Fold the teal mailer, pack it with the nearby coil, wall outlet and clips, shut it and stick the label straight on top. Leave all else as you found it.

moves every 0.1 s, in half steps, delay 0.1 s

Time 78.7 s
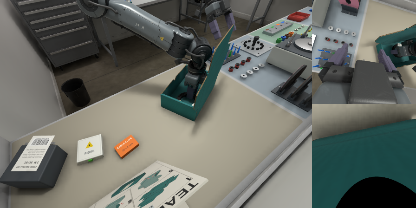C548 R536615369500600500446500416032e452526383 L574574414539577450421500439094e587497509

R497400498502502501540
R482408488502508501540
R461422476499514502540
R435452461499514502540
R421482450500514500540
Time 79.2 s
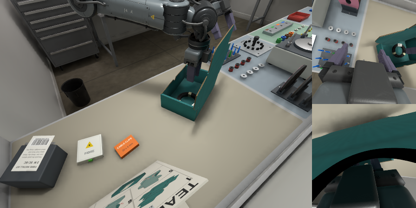C548 R530591365500600500440500420049e442527391 L574574414539577450421500439094e587497509

R414496445500516500538
R411500446499516502500
R413502447499516502500
R416502446500514500500
R414502445500514500500
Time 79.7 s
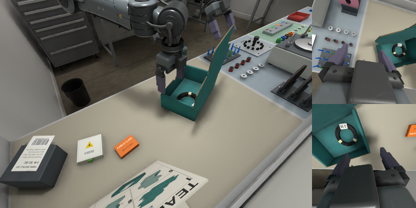C548 R506590350500600500429500429094e431525401 L574574414539577450421500439094e587497509

R414502445499516502500
R416500446499516502500
R416500446500514500500
R415502448500514500500
R414500445499516502500
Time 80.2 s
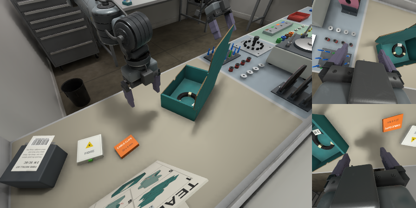C548 R482590335500600501420501440094e434524410 L574574414539577450421500439094e587497509

R417500445499516502500
R417500445499514502500
R416502446499514502500
R414502445500514500500
R414500445500514500500
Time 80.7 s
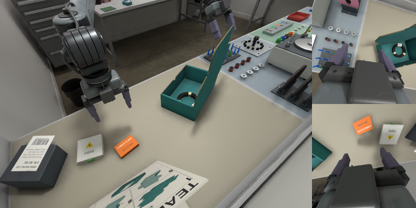C548 R458591320500600500412500452094e443525406 L574574414539577450421500439094e587497509

R417504447499516502500
R426526453499516502500
R436552459499514502500
R461576476499514502500
R484584492500512500500e460500473
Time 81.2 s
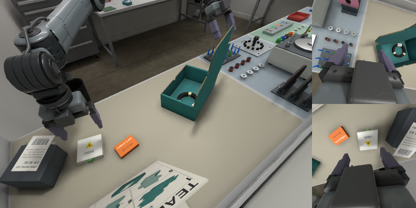C548 R438599308500600500406500465094e440527395 L574574414539577450421500439094e587497509

R497556501500506500500e472498484
R500518500e489498498
R503502499
hold
hold
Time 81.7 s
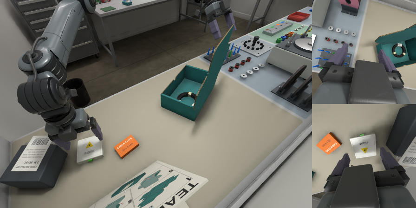C548 R437609307500600500405500469094e437527392 L574574414539577450421500439094e587497509

hold
R498526499
R498552496
R498554496
R499542497
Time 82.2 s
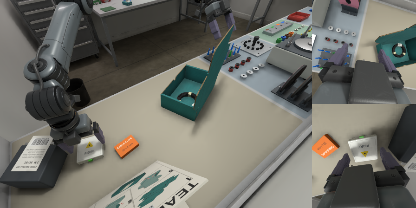C548 R437617307500600501405500469094e435526389 L574574414539577450421500439094e587497509

R499532502
R499522502
R500512500
hold
R500500500
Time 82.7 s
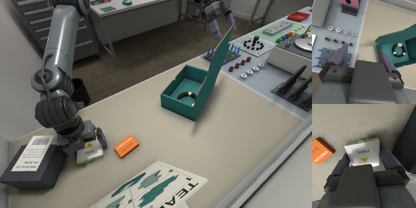C548 R437623307500600500405500469094e434526386 L574574414539577450421500439094e587497509

R500500500500500500497
hold
R500500500500500500497
R500500500500500500497
hold
R500500500500500500497
hold
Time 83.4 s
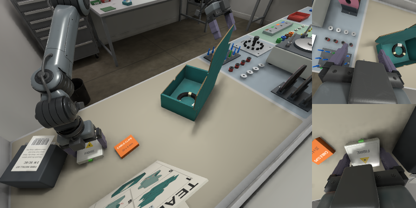C548 R437623307500600501405500469091e434526386 L574574414539577450421500439094e587497509

R500498500500500500497
R500498500500500500497
R500500500500500500497
hold
R500500500500500500497
R500500500500500500497
R500500500500500500497
R500500500500500500497
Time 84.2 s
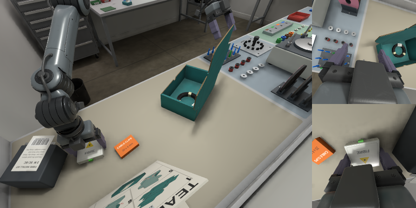C548 R437623307500600501405500469086e434526386 L574574414539577450421500439094e587497509

R500500500500500500497
R500500500500500500497
R500492500500500500497
R500456500500498500497
R500416500500492500497
R502398501500488500497
R508398503500486500497
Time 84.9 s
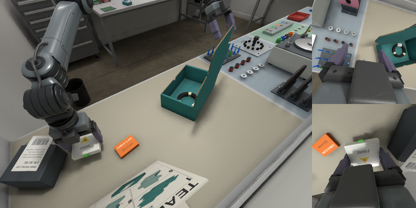C548 R437607307500600500407500464086e437527392 L574574414539577450421500439094e587497509

R526410515500484500497
R549428528500484500497
R570458542502486501497
R585484549502484501500
R588498552501484498500
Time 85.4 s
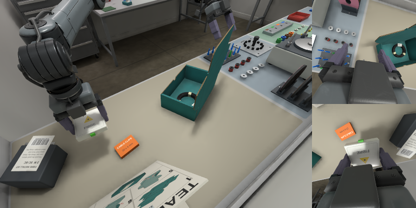C548 R452591315499600500413499451086e442526403 L574574414539577450421500439094e587497509

R589502550501484498500
R592502549501484498500
R591502551500484500500
R590502553500486500500
R588502552501486498500
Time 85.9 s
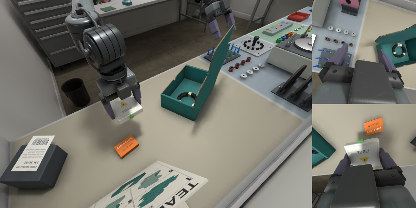C548 R477591330499600500421499438086e434525407 L574574414539577450421500439094e587497509

R589502550501484498500
R591502551501484498500
R589500550501484498500
R589500550500484500500
R589502550500486500500
